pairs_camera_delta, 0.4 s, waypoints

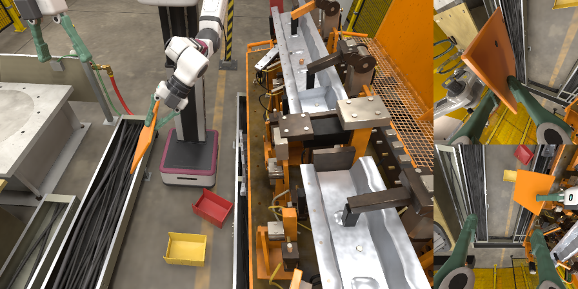R -353 -205 574, 8 79 61, 97 8 -22, 100. L -187 -61 723, -61 73 31, 77 45 46, 7. Camera 1620, 1 -65 -76

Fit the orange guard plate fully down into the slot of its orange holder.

R: position x=+1 y=-2 z=+0 rotation rx=-0.1 ry=+0.0 rz=+0.1 | L: position x=+124 y=+4 z=+92 rotation rx=+1.6 ry=+19.6 rz=-17.2 grip=-7
